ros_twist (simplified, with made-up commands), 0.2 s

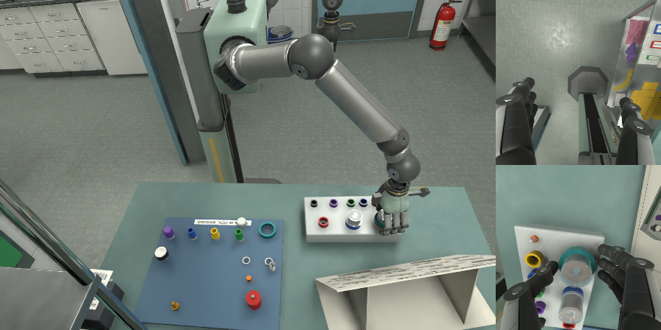R 536 -536 78, -1 4 -100, 27 -96 -4, 61, tips 0 -40 145, 23 38 147, 0 38 146, -23 38 147. L 380 155 236, 0 0 -100, 0 -100 0, 126, tips 0 76 145, 23 -74 147, 0 -74 147, -23 -74 147. Base. Camera 312 -1157 945, -19 68 -71, 98 14 -12

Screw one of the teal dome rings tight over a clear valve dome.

right_twist: {linear: {x: 0.003, y: 0.003, z: 0.002}, angular: {x: 0.03, y: -0.03, z: 1.06}}
right_gripper: {position: 0.056}
right_thumb: {thumb_x: 0.000, thumb_y: 0.018, thumb_z: 0.000}
right_index: {index_x: 0.000, index_y: -0.022, index_z: 0.000}
right_middle: {middle_x: 0.000, middle_y: -0.022, middle_z: -0.004}
right_ring: {ring_x: 0.000, ring_y: -0.019, ring_z: 0.000}
left_twist: {linear: {x: 0.000, y: 0.000, z: 0.000}, angular: {x: 0.00, y: 0.00, z: 0.00}}
left_gripper: {position: 0.126}
left_thumb: {thumb_x: 0.000, thumb_y: 0.000, thumb_z: 0.000}
left_index: {index_x: 0.000, index_y: 0.000, index_z: 0.000}
left_middle: {middle_x: 0.000, middle_y: 0.000, middle_z: 0.000}
left_ring: {ring_x: 0.000, ring_y: 0.000, ring_z: 0.000}
cmd_vel: {linear: {x: 0.000, y: 0.000}, angular: {z: 0.00}}
